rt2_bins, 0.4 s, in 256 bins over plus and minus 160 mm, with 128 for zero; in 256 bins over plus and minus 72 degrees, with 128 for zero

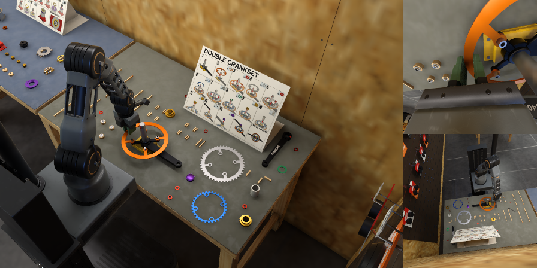R 376 114 55, 0 0 -100, -4 -100 0, 17. Base. Camera -281 -723 1273, 51 36 -78, 58 -82 0

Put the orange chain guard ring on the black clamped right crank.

0 128 128 125 128 128 128 167 128 128 128
